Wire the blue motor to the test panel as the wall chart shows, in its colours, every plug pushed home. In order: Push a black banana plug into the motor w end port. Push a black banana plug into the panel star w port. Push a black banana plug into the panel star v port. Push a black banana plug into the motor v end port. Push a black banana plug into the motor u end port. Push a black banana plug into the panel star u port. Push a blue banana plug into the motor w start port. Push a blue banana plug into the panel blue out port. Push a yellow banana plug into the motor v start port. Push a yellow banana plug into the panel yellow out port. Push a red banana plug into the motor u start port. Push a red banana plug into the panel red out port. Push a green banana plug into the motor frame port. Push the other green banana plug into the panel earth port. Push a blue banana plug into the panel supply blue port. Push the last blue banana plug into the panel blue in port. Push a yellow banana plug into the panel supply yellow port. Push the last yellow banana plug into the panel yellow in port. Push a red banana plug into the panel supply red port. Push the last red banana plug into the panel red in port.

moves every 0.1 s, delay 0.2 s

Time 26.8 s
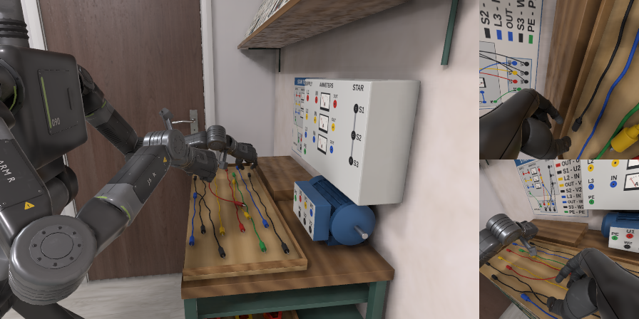C516 R470569449473567569593500536014t515527625i515567625m506544575r490540566l479539560e436562335 L507593535503574567400506498012t515472625i515434626m506456574r490460566l478461559e406572516

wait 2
L499500498501504501500t500497500i500503500
L499501498501510502500t500497499i500503499
L499502497501515504500t500493498i500507498m500500498r500500498l500500499
L499502497502518504500t500499500i500502500m500500499r500500499l501500500
L499503496502520504500t500497500i500503500
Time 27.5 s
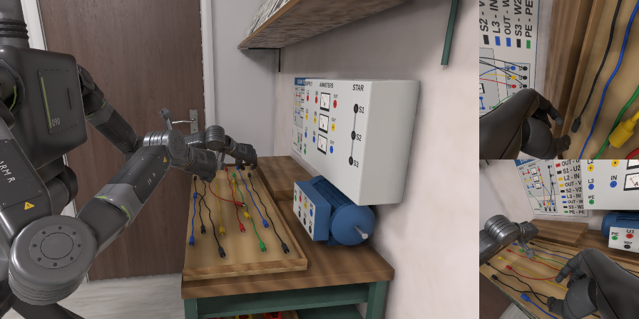C516 R470569449473567569593500536014t515527625i515567625m506544574r490540566l479539560e436562335 L507594534509574567401503510006t515468624i516438625m506456574r490460566l478461559e404571519

L498503496502521504500t501494499i501505499m500500498r500500498l500499498
L499502496502520505500t500500501i500500501m500500501r500500501l500500501
L499503497502520505500t500501500i499500500r500500501l500500501
L500502497501520504500t500496499i500504499m500500499r499500500l501500500
L499502497501520504500t500501500i500499500m500500501r500500501l500500501
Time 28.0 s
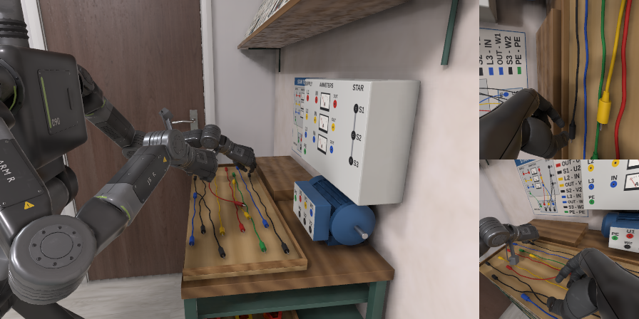C516 R470569449473567569593500536014t515527625i515567625m506544575r490540566l479539560e436562335 L508596532526572564410494543002t515466624i516441625m506456574r490460566l479461559e399566529

L499502497501520504500
L499503497502520505500r500500501l500500501
L500504498501515504500
L500506499501509502500
L500507499500505501500
